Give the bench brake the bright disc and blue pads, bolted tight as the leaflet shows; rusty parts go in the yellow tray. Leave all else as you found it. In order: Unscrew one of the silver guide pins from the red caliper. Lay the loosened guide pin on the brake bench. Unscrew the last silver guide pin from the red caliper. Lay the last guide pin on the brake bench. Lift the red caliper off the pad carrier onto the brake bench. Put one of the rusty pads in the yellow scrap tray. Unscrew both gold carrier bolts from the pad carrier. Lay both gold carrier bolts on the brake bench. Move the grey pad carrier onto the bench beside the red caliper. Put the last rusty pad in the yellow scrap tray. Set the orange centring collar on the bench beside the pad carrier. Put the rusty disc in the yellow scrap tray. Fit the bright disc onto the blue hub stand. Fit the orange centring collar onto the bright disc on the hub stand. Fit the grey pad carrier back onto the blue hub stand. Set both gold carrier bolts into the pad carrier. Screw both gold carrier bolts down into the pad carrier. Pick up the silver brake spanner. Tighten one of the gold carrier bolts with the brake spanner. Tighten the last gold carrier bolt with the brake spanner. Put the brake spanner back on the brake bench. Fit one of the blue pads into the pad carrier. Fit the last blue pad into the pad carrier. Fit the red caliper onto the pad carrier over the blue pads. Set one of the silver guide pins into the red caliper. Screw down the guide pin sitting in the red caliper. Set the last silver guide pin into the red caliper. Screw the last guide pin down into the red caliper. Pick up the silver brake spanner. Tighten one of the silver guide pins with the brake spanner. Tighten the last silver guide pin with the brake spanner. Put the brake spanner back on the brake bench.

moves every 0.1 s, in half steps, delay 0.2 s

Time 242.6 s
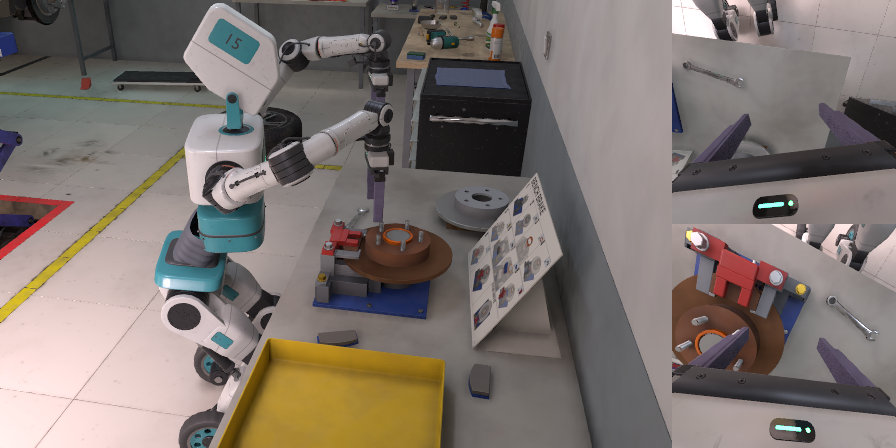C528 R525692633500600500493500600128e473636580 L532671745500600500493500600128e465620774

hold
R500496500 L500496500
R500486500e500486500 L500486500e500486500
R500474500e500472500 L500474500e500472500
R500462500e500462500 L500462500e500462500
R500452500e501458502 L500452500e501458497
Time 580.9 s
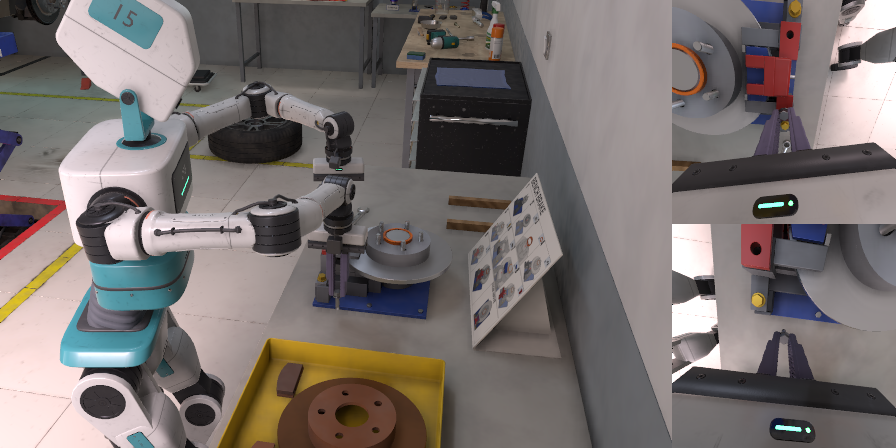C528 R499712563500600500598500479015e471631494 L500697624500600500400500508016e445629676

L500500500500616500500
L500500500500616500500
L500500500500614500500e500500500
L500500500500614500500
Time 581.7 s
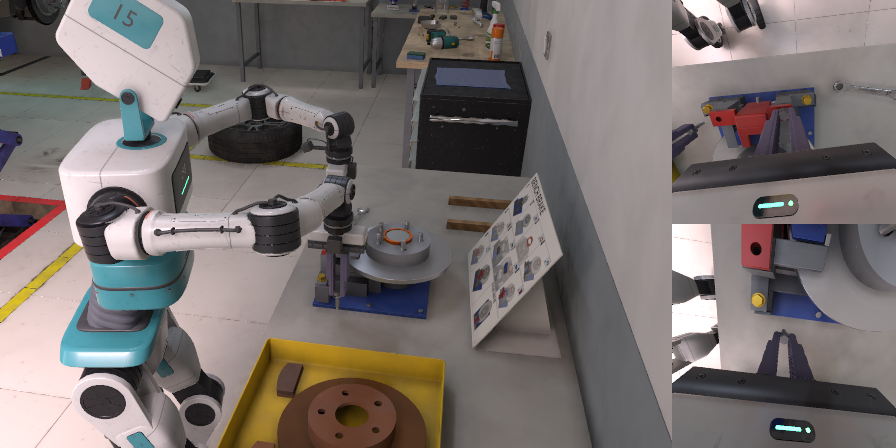C528 R499712563500600500598500479015e471631494 L500697624500600500524500597016e446630676

hold
L500500500500500500510
hold
hold
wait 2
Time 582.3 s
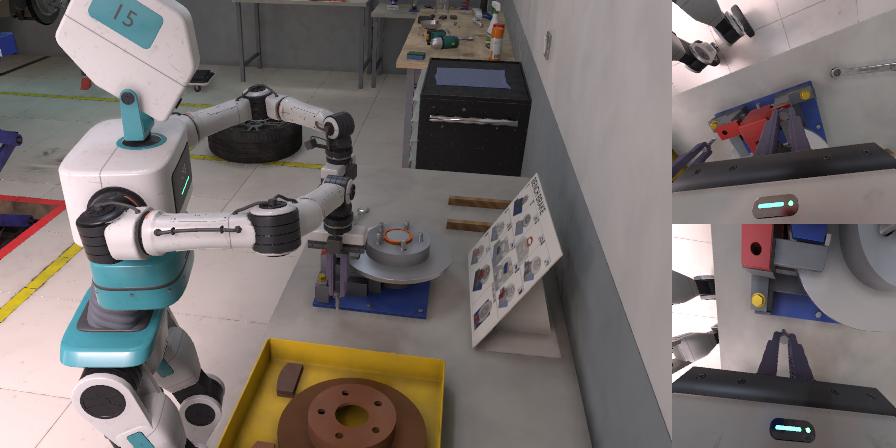C528 R499712563500600500598500479015e471631494 L500697624500600500538500593016e446631676

hold
L500500500500496500500
L500500500500462500500
L500500500500418500500e501490497
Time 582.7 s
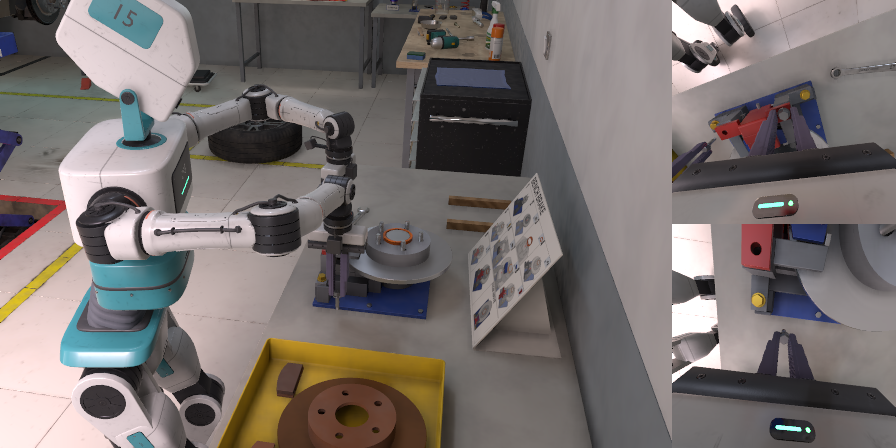C528 R499712563500600500598500479015e471631494 L500697624500600500537500593026e446631676

L500500500500396500500
L502498499500390500500
L500500500500388500500
L500500500500388500500
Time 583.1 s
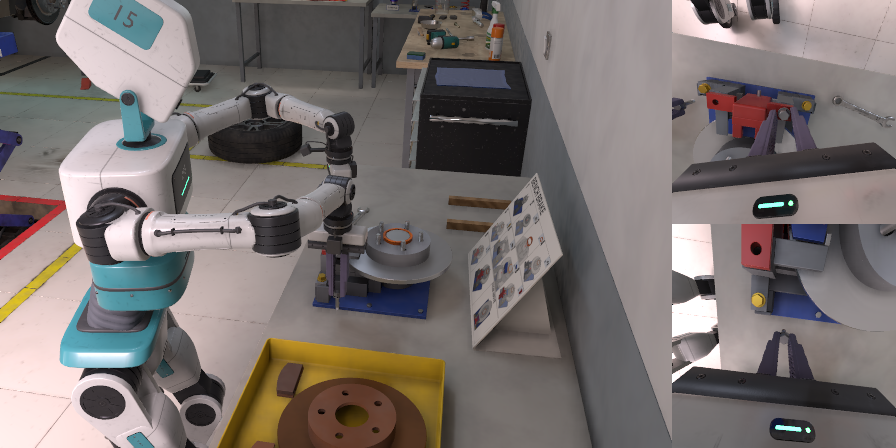C528 R499712563500600500598500479015e471631494 L500697624500600500478500597026e445630676

L500500500500390500500
L500500500500390500500e496490502
L500500500500388500500
L500500500500388500500
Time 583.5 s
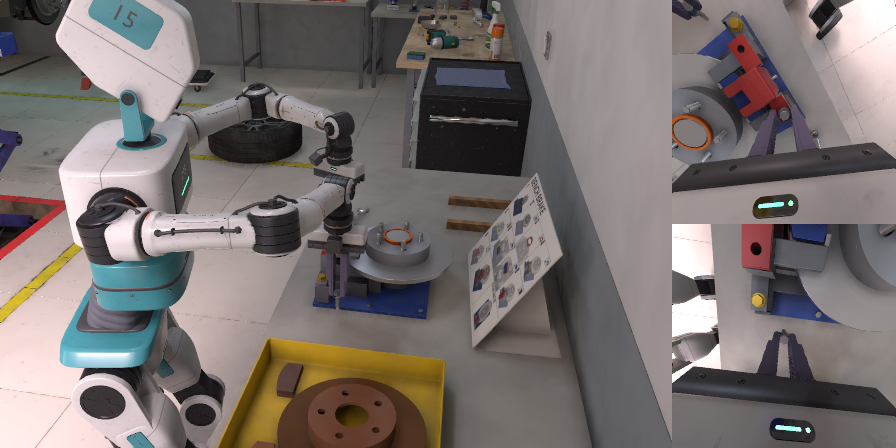C528 R499712563500600500598500479015e471631494 L500697624500600500413500549026e446630676

L500500500500390500500
L500500500499390498500
L500500500499388498500e496492502
L500500500500388500500
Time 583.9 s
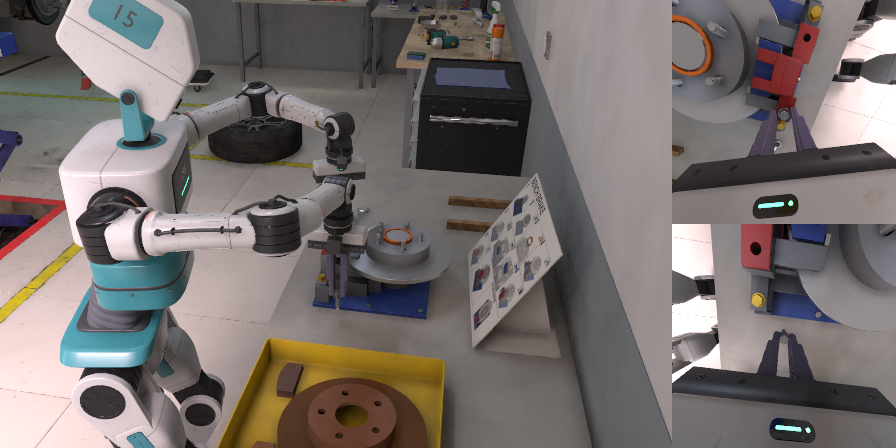C528 R499712563500600500598500479015e471631494 L500697624500600500403500478026e446628676

L500500500500390500500
L500500500500390500500
L500500500500388500500e499488498
L500500500500388500500
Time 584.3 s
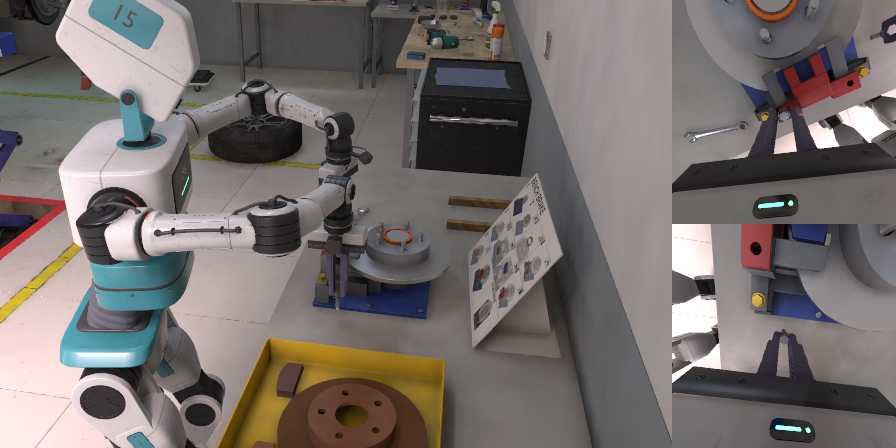C528 R499712563500600500598500479015e471631494 L500697624500600500461500408026e445627676

L500498500500390500500
L500500500500392500474
L500500500500426500500
L500500500500470500500
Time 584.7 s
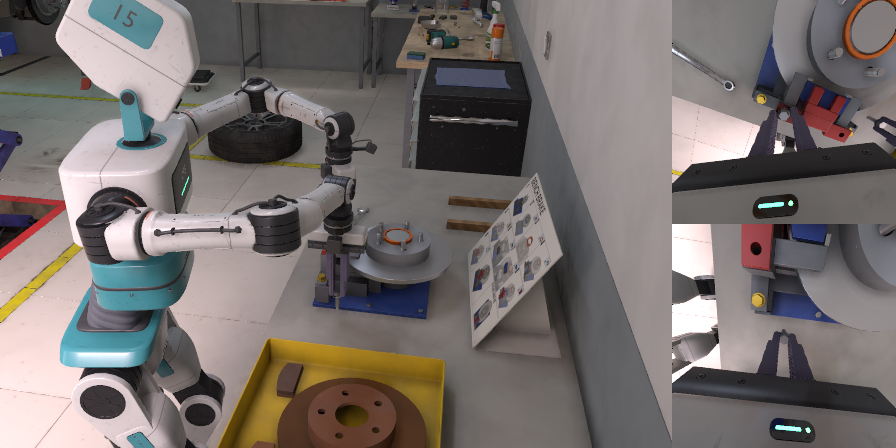C528 R499712563500600500598500479015e471631494 L500697624500600500542500409026e445625675

hold
hold
hold
L500500500500504500500
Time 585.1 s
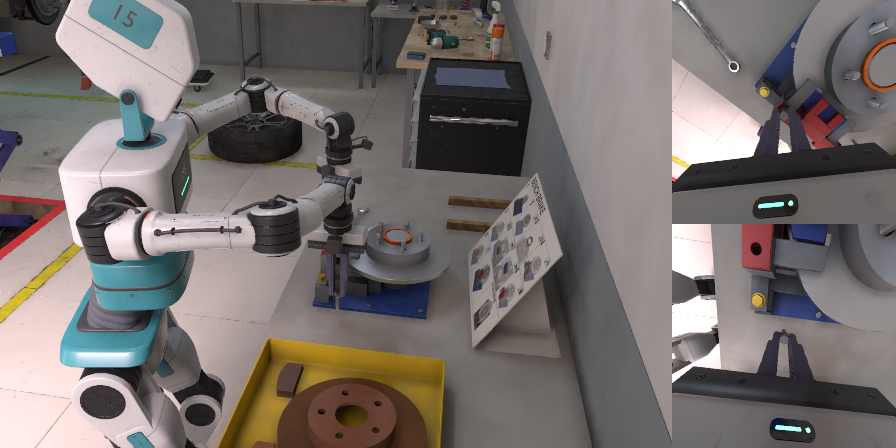C528 R499712563500600500598500479015e471631494 L500697624500600500562500422016e445625675

L500500500500540500500
L500500500500584500500
L500500500500608500500e500500500
L500500500500612500500
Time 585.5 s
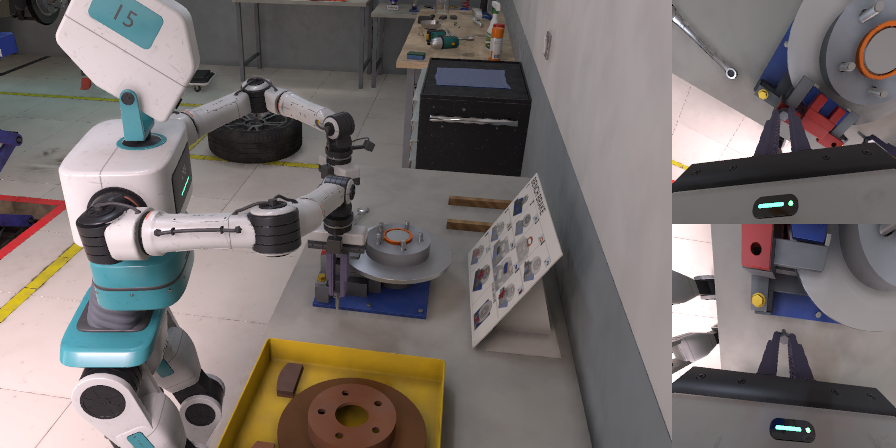C528 R499712563500600500598500479015e471631494 L500697624500600500544500410016e445625675

L500500500500614500500
L500500500500614500500
L500500500500614500500
L500500500500614500500
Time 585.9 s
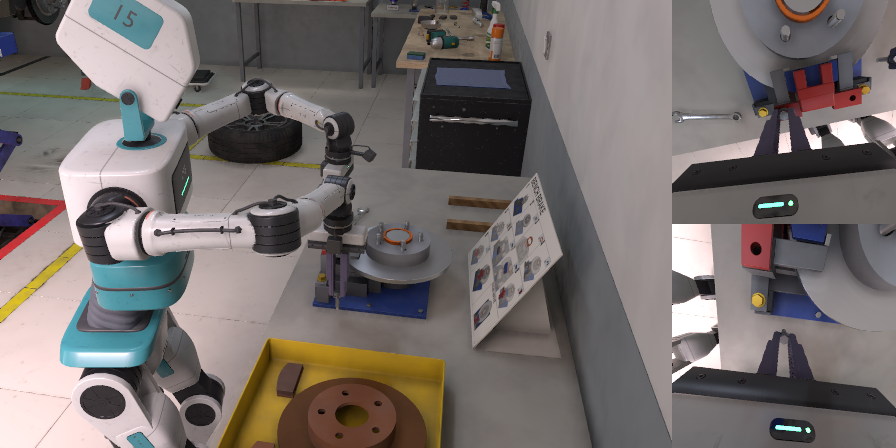C528 R499712563500600500598500479015e471631494 L500697624500600500462500408016e445626675

L500500500500614500500e500500500
L500500500500614500500
L500500500500614500500
L500500500500614500500
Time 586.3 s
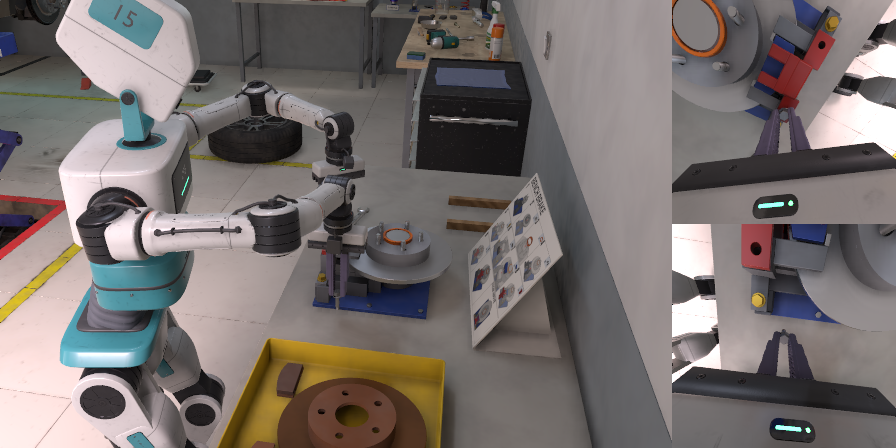C528 R499712563500600500598500479015e471631494 L500697624500600500409500458016e445628676

L500500500500614500500
L500500500500614500500e500500500
L500500500500614500500
L500500500500614500500
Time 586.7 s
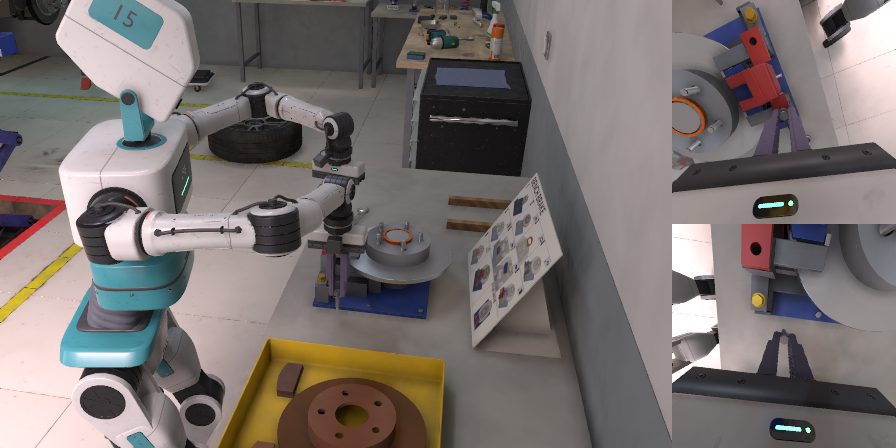C528 R499712563500600500598500479015e471631494 L500697624500600500409500542016e445629676

L500500500500614500500
L500500500500610500500
L500500500500576500500
L500500500500534500500
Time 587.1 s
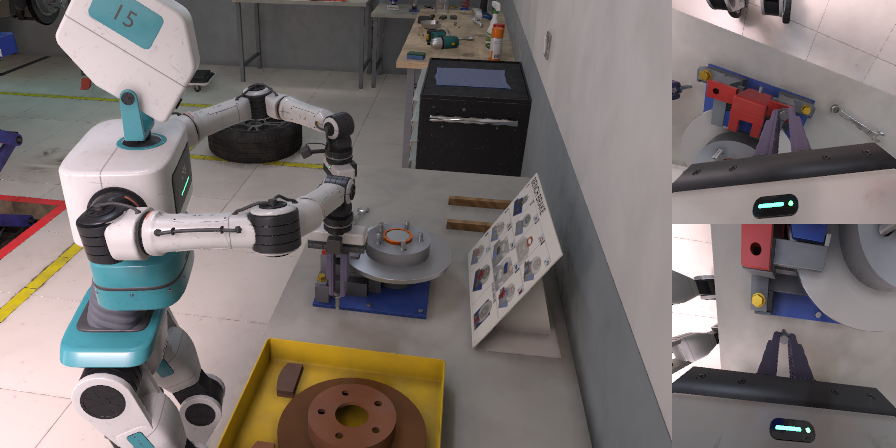C528 R499712563500600500598500479015e471631494 L500697624500600500472500596016e445630676

hold
L500500500500504500500
hold
L500500500500502500511
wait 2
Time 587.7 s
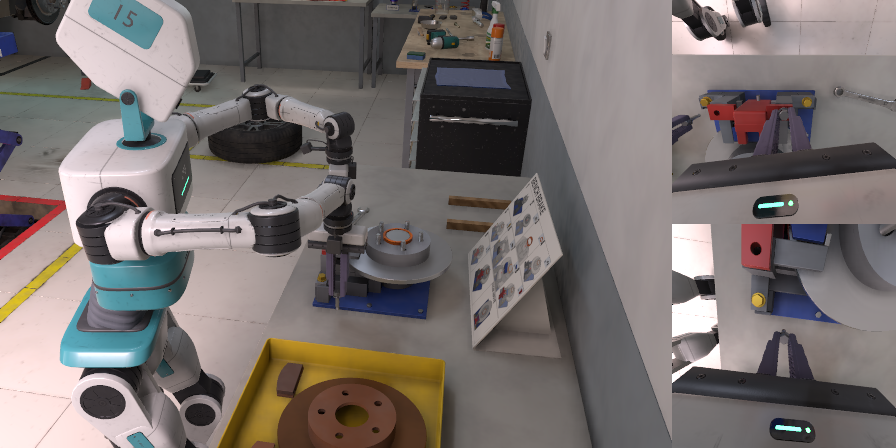C528 R499712563500600500598500479015e471631494 L500697624500600500505500600017e446631676

hold
hold
L500482500
L500460500500498500500
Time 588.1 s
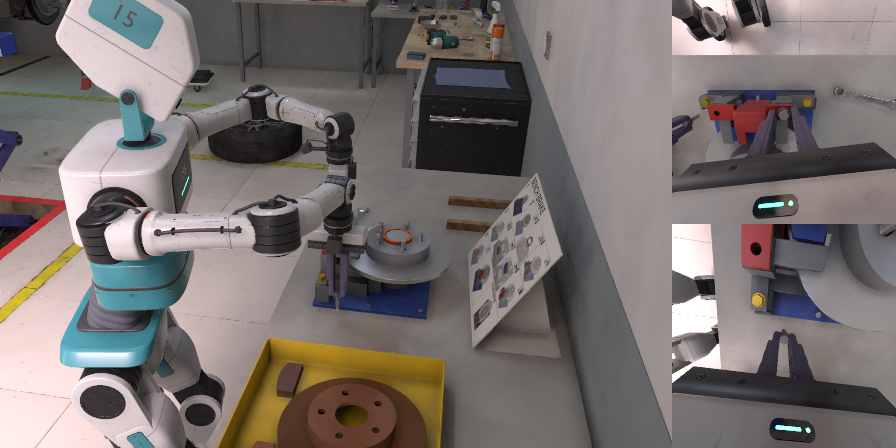C528 R499712563500600500598500479015e471631494 L500697624500600500505500600028e446631676

R498486505500488500500 L508464511500474500500e497480499
R497470515500472500500 L518486524500440500500e499484498
R496450530500452500500 L524500532500422500500
R492432541500436500500 L525502534500418500503
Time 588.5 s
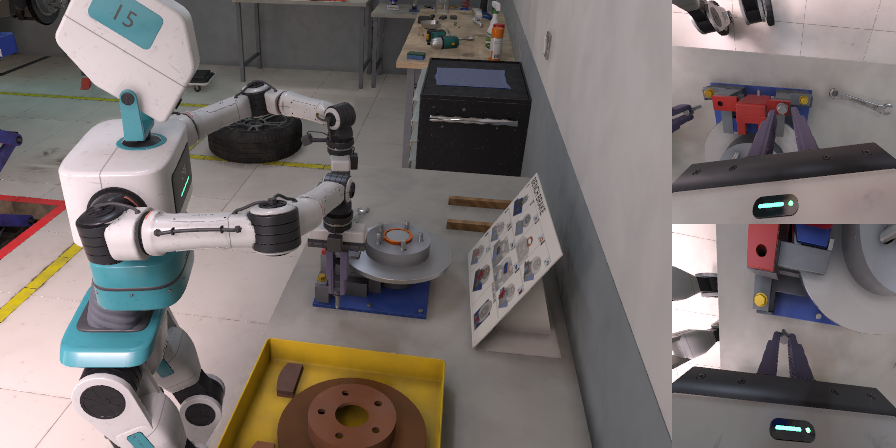C528 R499710563500600500599500485015e471631494 L502691626500600500491500600028e445628676

R493424545500428500500 L521504534500418500500
R494424547500424500500 L516506534500418500500
R492434552500424500500 L514512534500418500500
R489446559499426498500 L509516534502418499503
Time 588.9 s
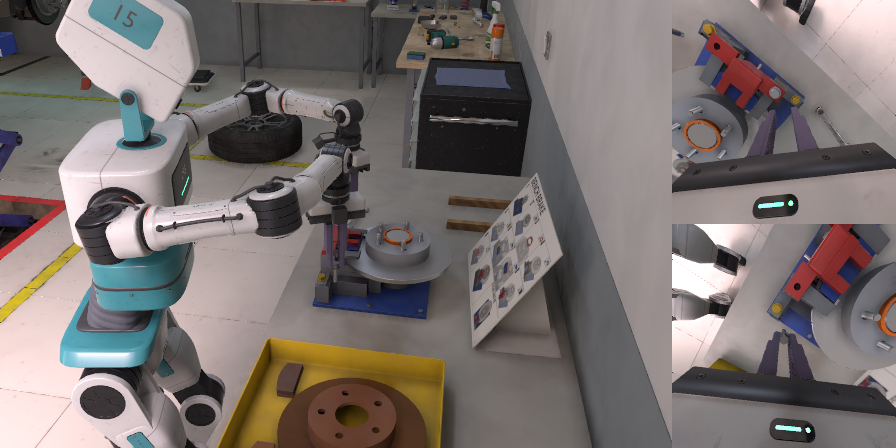C528 R498697571500600500596500526015e471625500 L506691632500600500441500581028e445628676

R486468567499428498500 L505518534502418499500
R487486573500432500500 L502520533500420500500e488500511
R490498560500446500500 L500524534500420500500
R494500540500464500500 L500524534500418500500
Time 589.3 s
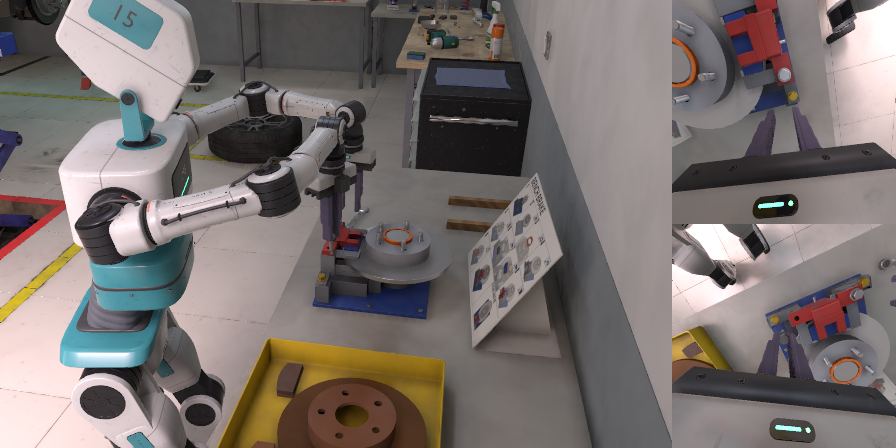C528 R495685585500600500562500578015e470622513 L508695641500600500403500524032e443629678

R497500520502482499500 L499524532500418500500
L501524531500418500503
R500500500 L499524532500418500500
L499524532502418499500
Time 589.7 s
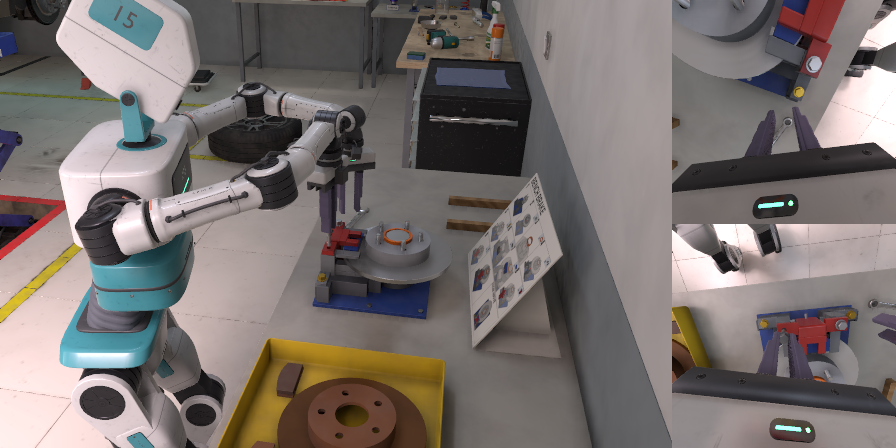C528 R494685593500600500543500590015e468623523 L508700648500600500407500463032e441630680

L500524534502418499500
L500524534500418500500
L500524534500420500500e489500508
L500524534500420500500
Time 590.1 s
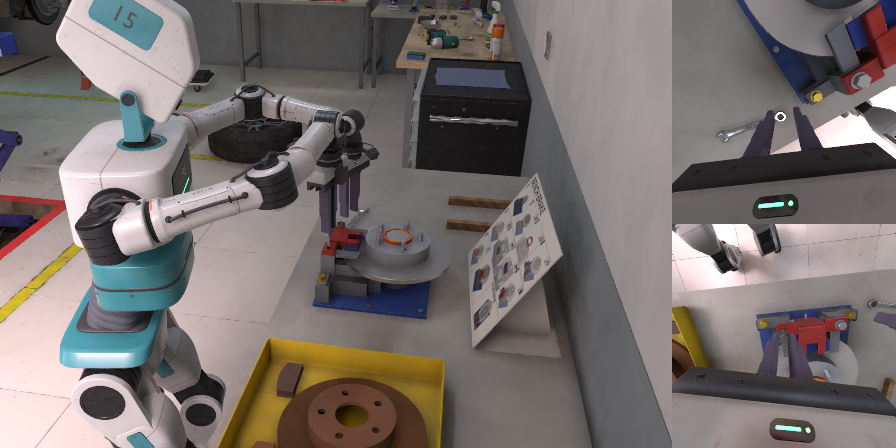C528 R494685593500600501543499590015e468623522 L508705654500600500440500420035e439633683

L502522533500418500500
L499526532502418499503
L500524534502418499500
L499522532500418500504
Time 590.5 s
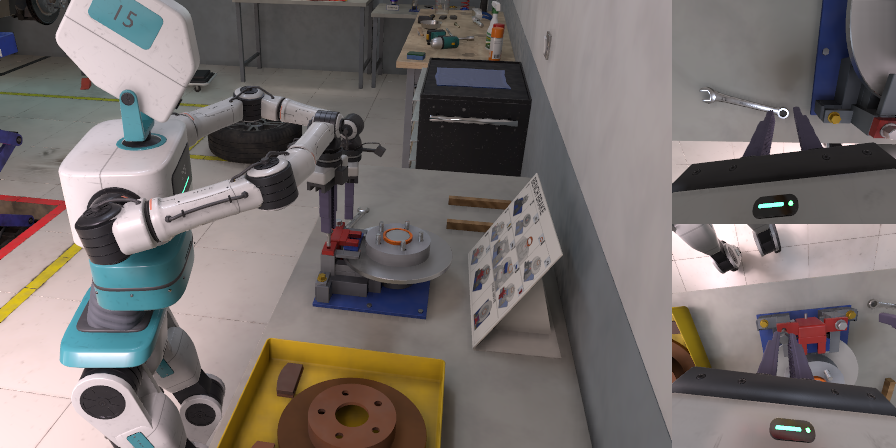C528 R494685593500600500543499590015e468623522 L508711663499600500505500400035e437634684

L499524532500418500500
L500524534502418499500
L500524534502418499500
L501524531500422500500
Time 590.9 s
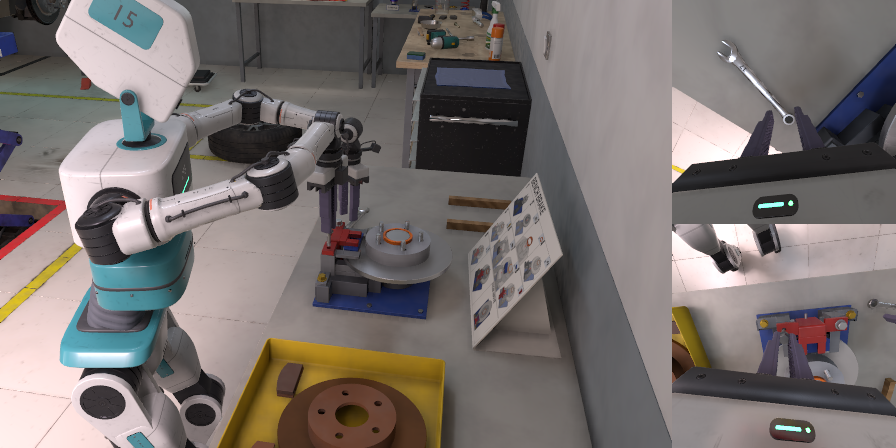C528 R494685593500600500543499590015e468623522 L508716670499600500562500422039e436636685

L501516522500448500500
L499506507500480500500
hold
hold
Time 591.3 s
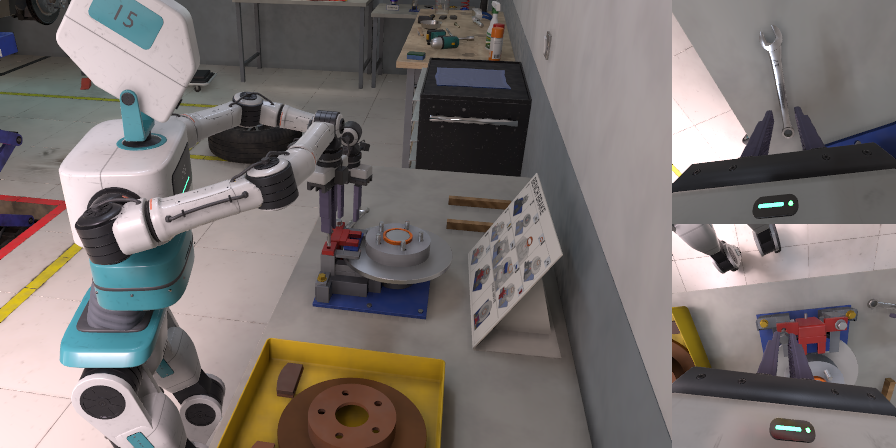C528 R494685593500600500543499590015e468623522 L508721676499600500591501458039e436638686

hold
R500504500498494501500
R502508499498486501500
R502510499498482501500
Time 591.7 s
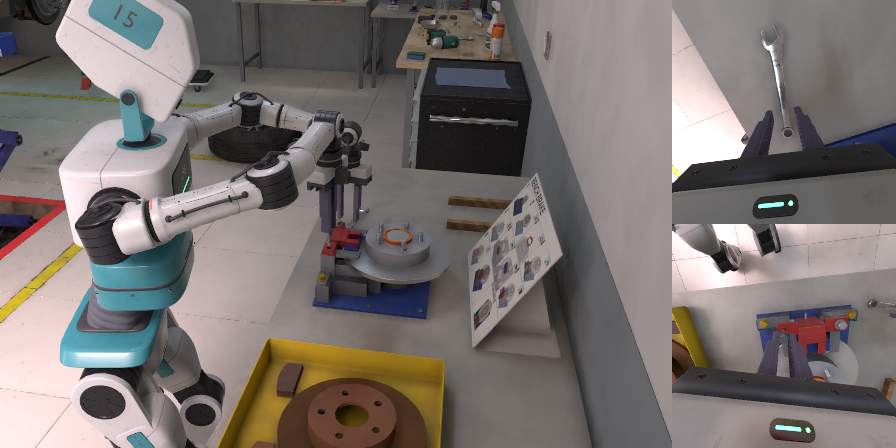C528 R494685593500600500543500590015e468623522 L508720676499600500591500458039e435638686

R502510499500482500500
R500512500500482500500
R499512498500482500500
R499512498500482500500
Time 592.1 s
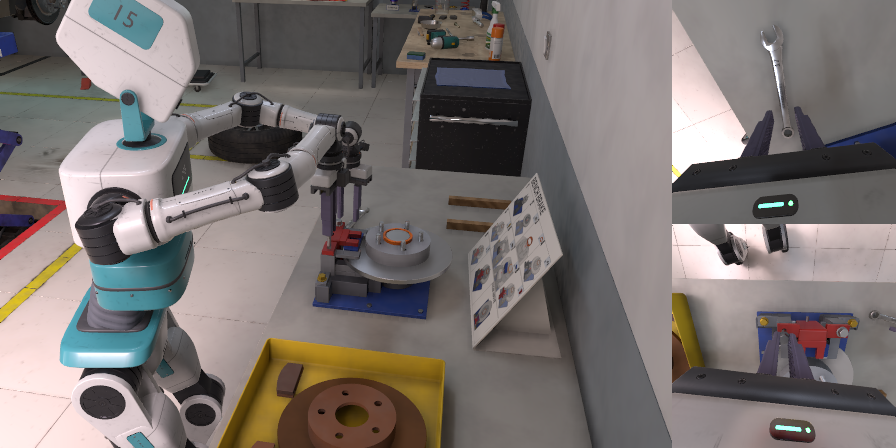C528 R494687593500600500532500595015e468624523 L508720676500600500591500458039e435638686

R499512498500482500500
R500512500498482501500
R500510500498482501500
R500510500500482500500
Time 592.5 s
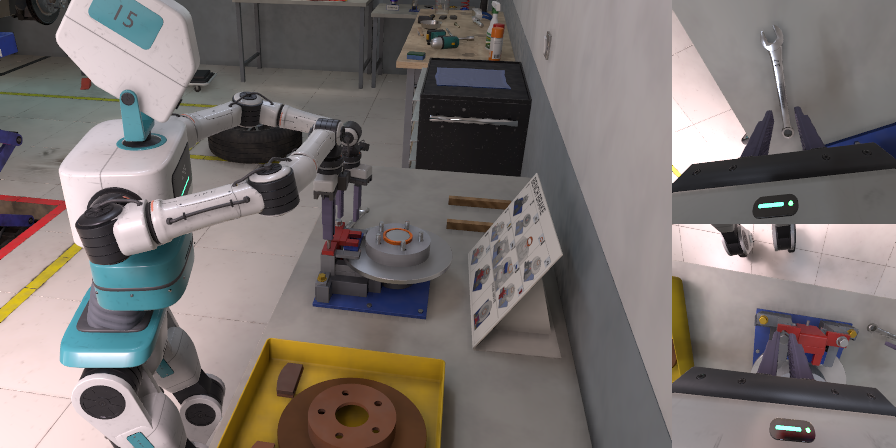C528 R494690593500600500518500598015e469626522 L508720676500600500591500458039e435638686

R499512498500482500500
R499512498500482500500
R500512500500482500500
R502512499500482500500
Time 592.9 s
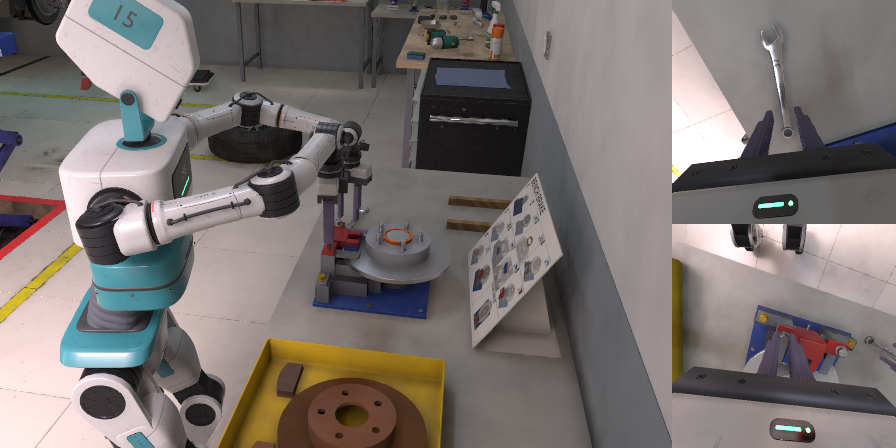C528 R494693593500600500503500600015e469627522 L508720676500600500591500458039e435638686

R500510500500488500500
R500510500
R500508500498498501500
hold
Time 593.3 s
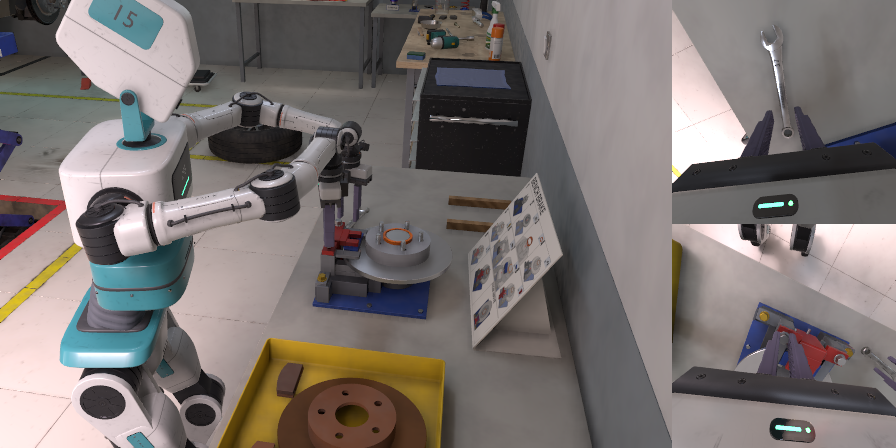C528 R494695593500600500492500600015e469629522 L508720676500600500591500458039e435638686

hold
R502502499
R502504499499508498500
R502504499499548498500
R502504499500590500500
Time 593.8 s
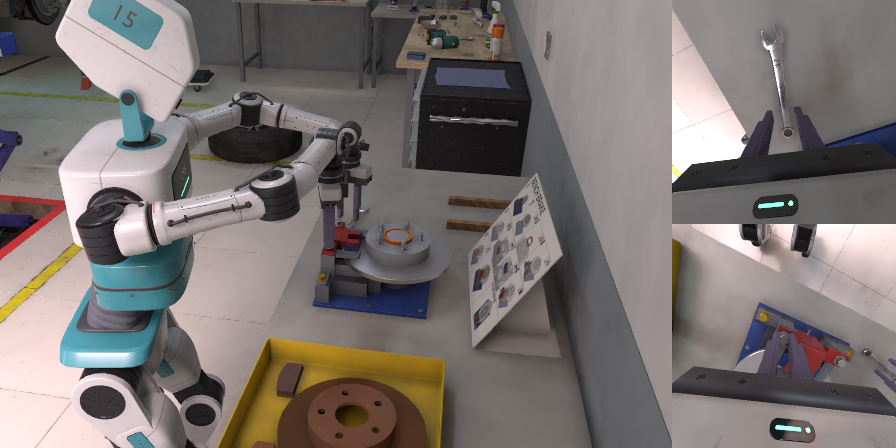C528 R494696593499600500491500600015e469629522 L508720676500600500591500458039e435638686

R502504499500608500500
R502504499500612500500
R502504499500614500500
R502504499500614500500e498486496
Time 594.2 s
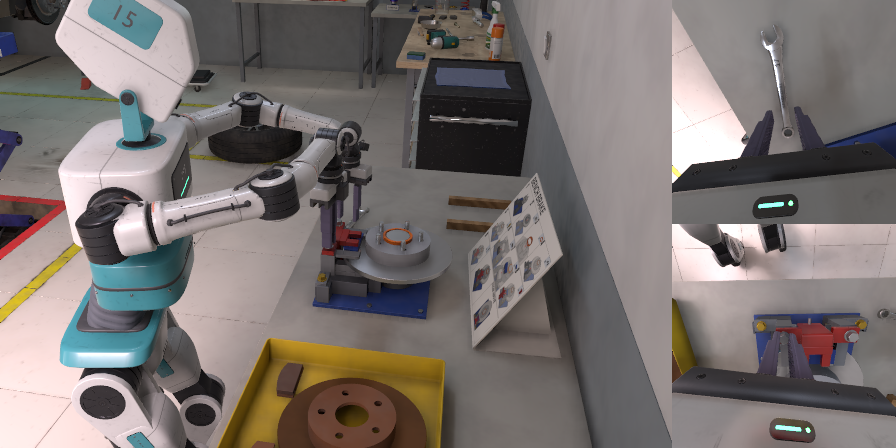C528 R494696593500600500545500589015e469628522 L508720676500600500591500458039e435638686

R502504499500614500500
R502504499500614500500
R502504499500614500500
R502504499500614500500
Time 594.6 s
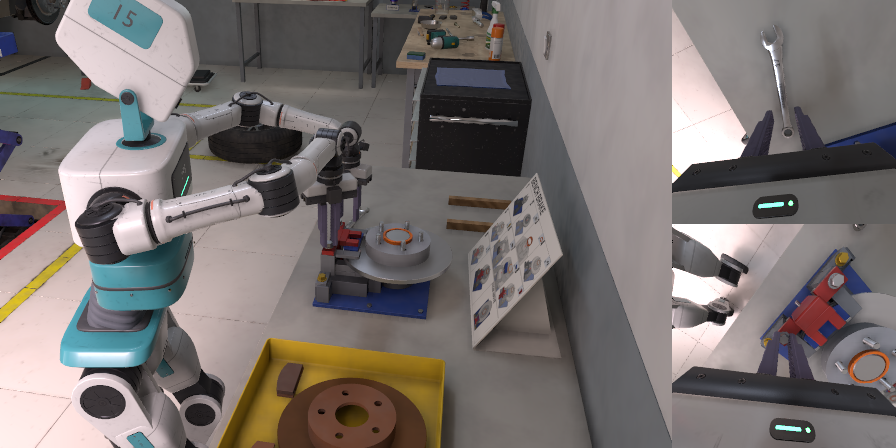C528 R494696593500600500597500526015e469626522 L508720676500600500591500458039e435638686

R502504499500614500500
R502504499500614500500
R502504499500614500500
R502504499500614500500
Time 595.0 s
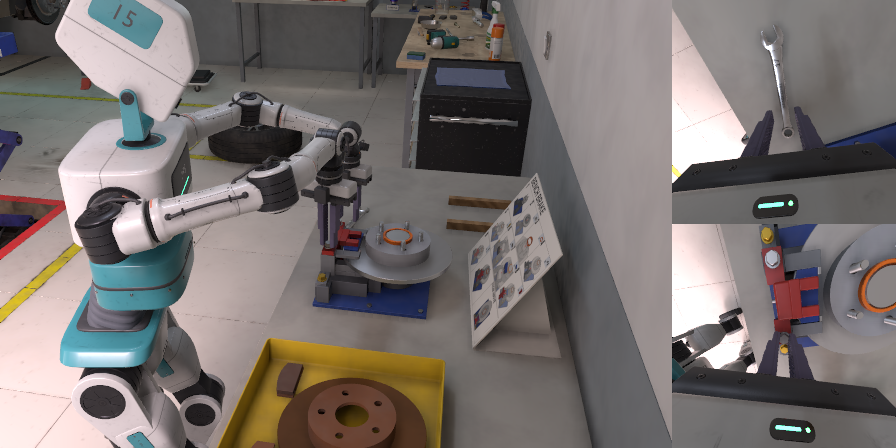C528 R494696593500600501589500454015e469624522 L508720676500600500591500458039e435638686

R502504499500614500500
R502504499500614500500
R502504499500614500500
R502504499500614500500
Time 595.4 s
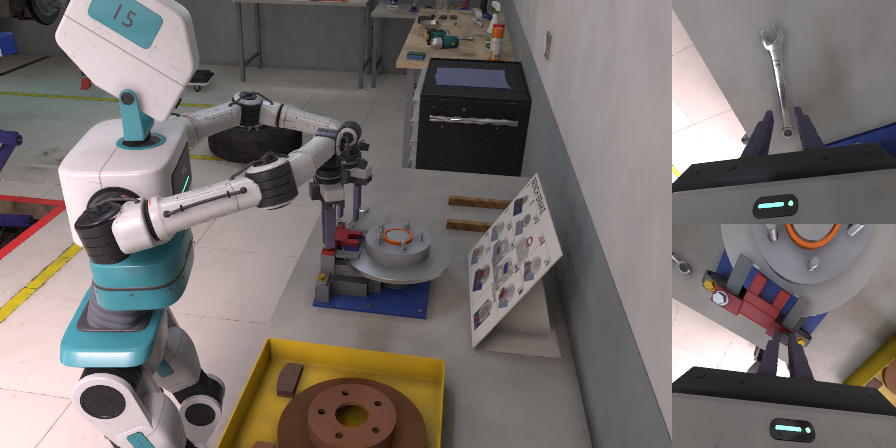C528 R494696593500600500513500401015e468622522 L508720676500600500591500458039e435638686

R502504499500614500500
R502504499500614500500
R502504499500614500500e492480507
R502504499500606500500
